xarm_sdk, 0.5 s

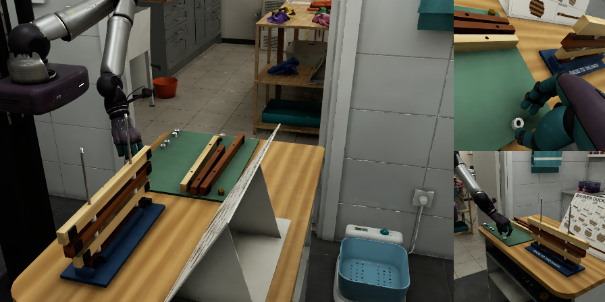R 400 -36 48, 9 7 -99, 65 -76 0, 27, tips 15 26 124, 24 68 126, 6 68 126, -10 40 66, -22 39 59. Base. Camera 1011 -1160 689, -26 86 -44, 96 28 0
arm.set_servo_cartesian([399.9, -36.0, 48.4, 179.8, -6.3, 40.5])
arm.set_gripper_position(237)
arm.move_thumb(15.0, 26.0, 124.4)
arm.move_index(23.9, 67.6, 125.6)
arm.move_middle(6.3, 67.7, 125.7)
arm.move_ring(-9.9, 39.8, 65.8)
arm.move_little(-21.7, 39.3, 59.2)
base.move(0.0, 0.0, 0.0)

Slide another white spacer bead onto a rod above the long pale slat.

arm.set_servo_cartesian([399.3, -36.5, 24.0, 180.1, -6.6, 39.8])
arm.set_gripper_position(235)
arm.move_thumb(15.2, 25.4, 124.5)
arm.move_index(23.9, 68.3, 125.7)
arm.move_middle(6.5, 68.4, 125.9)
arm.move_ring(-10.0, 39.9, 65.0)
arm.move_little(-21.6, 39.3, 59.3)
base.move(0.0, 0.1, 0.0)
